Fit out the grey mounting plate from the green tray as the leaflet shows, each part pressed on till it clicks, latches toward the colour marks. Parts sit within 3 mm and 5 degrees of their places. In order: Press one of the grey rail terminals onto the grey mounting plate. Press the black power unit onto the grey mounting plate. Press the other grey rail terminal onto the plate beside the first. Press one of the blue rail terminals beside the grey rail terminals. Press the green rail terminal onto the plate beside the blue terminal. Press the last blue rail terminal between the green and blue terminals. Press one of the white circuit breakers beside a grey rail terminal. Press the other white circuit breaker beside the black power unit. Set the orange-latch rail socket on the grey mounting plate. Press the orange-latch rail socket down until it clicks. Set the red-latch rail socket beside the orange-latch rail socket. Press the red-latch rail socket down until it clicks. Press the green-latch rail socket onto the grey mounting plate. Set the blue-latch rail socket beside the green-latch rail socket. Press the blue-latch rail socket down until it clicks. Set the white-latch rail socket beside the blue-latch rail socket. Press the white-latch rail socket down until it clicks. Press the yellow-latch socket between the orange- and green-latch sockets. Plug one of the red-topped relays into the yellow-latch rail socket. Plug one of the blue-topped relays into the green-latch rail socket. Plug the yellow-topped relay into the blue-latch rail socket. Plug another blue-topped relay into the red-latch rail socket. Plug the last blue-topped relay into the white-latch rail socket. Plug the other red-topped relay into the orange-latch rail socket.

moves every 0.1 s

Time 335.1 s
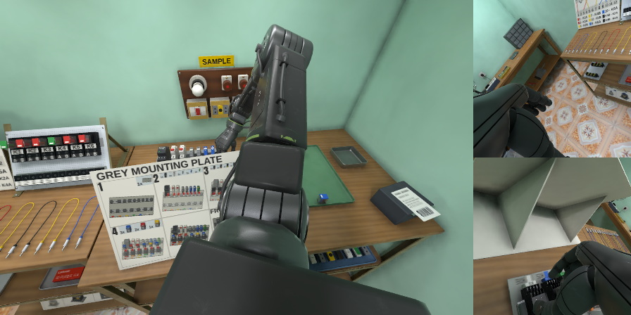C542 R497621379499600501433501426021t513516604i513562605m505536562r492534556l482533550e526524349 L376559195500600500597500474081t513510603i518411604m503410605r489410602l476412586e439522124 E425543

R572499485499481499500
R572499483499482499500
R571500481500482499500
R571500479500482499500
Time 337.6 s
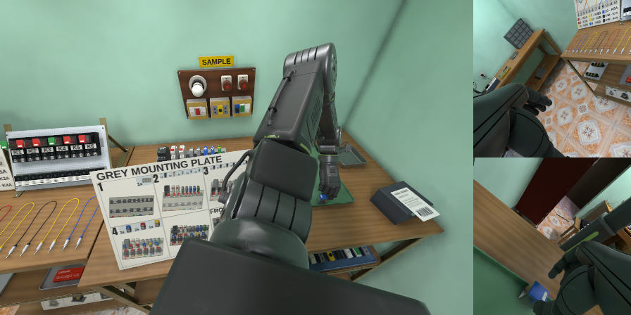C542 R584633346500600500503500400021t513516604i513562605m505536562r492534556l482533550e542531347 L376559195500600500597500474081t513510603i518411604m503410605r489410602l476412586e438522124 E425543

R500517500
R500515499
R500512499
R500507499
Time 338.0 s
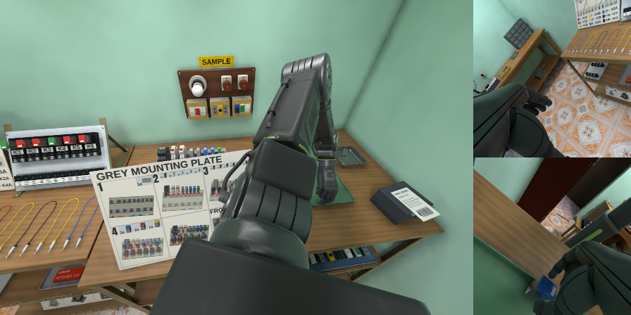C542 R583638346500600500503500400021t513516604i513562605m505536562r492534556l482533550e541536348 L376559195500600500597500474081t513510603i518411604m503410605r489410602l476412586e438522124 E425543

hold
R501501499
hold
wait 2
Rt500504500i500497500
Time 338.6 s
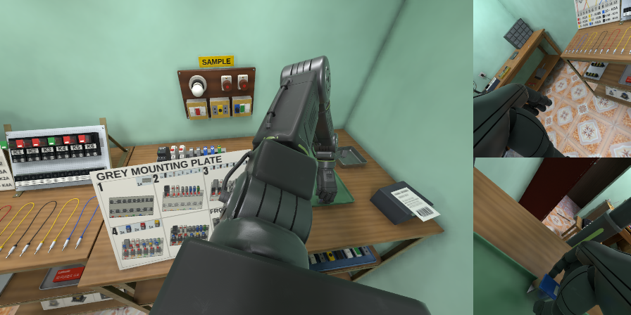C542 R583640346500600500503500400021t513516604i513562605m505536562r492534556l482533550e541537349 L376559195500600500597500474081t513510603i518411604m503410605r489410602l476412586e438522124 E425543

hold
Rt500504500
Rt500504500i500497500
hold
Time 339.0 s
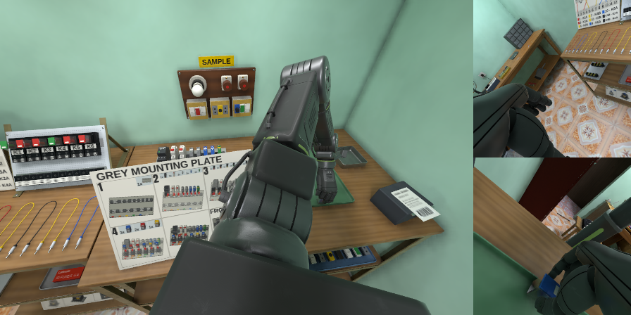C542 R583640346500600500503500400014t513521604i513558605m505536562r492534556l482533550e541537349 L376559195500600500597500474081t513510603i518411604m503410605r489410602l476412586e438522124 E425543

Rt499503500i499497500
Rt499503500i499497500
Rt500503500
Rt500503500i500496500
Rt500503500i500501500
Rt501505499i501494499r500500499
Rt501513496i502486496m500500498r500500497l500500498
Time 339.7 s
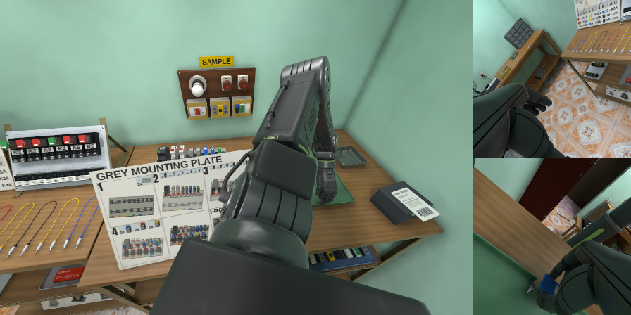C542 R583640346500600500503500400009t513525604i513556605m505536562r492534556l482533550e541537349 L376559195500600500597500474081t513510603i518411604m503410605r489410602l476412586e438522124 E425543

Rt502519493i503480493m500500497
hold
R501496499t502519493i504480493m500500497r500500498l501500498
R500491499r500500498
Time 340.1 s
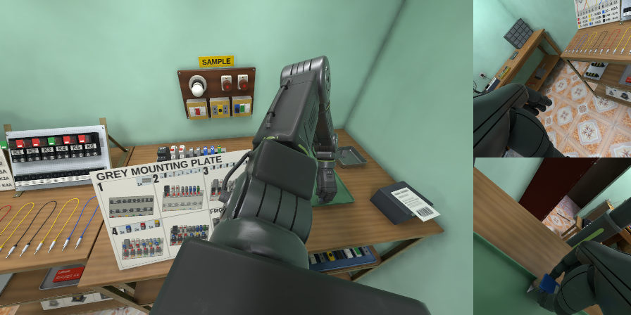C542 R583639346500600500503500400007t513526604i513555605m505537559r492534553l482533548e541537348 L376559195500600500597500474081t513510603i518411604m503410605r489410602l476412586e438522124 E425543

R499482500500499500500m500500497r500500498l501500498
R497474502500498500500
R491469510500494500500i500480492m500500497r500500498l500500498
R481469520500489500500
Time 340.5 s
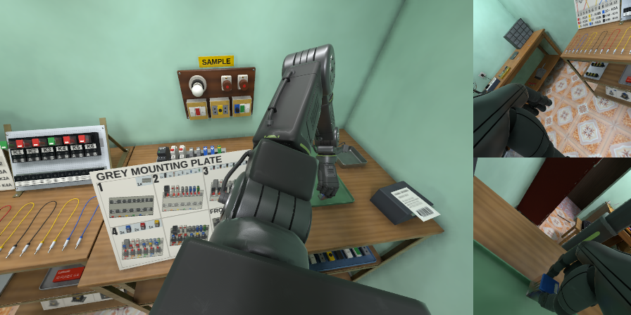C542 R582633347500600500505500400007t512526604i516554605m505537556r492533551l483533546e541530347 L376559195500600500597500474081t513510603i518411604m503410605r489410602l476412586e438522124 E425543

R470473531500483501500
R461479540500478500500t504519493m500501498r500501498l500501499
R455485545500474500500
R451489546500472500500
